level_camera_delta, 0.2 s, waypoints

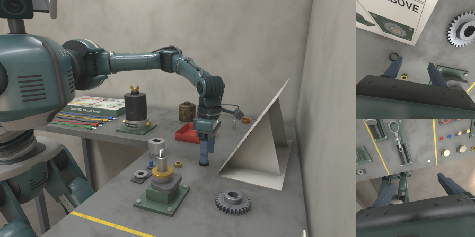R -299 58 268, 0 100 0, -38 0 -93, 110. L 89 330 699, -1 100 0, -38 0 -93, 67. Base. Camera 406, 0 29 96, 100 1 0

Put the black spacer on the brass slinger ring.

R500500500 L500521548500500500500 B500500500
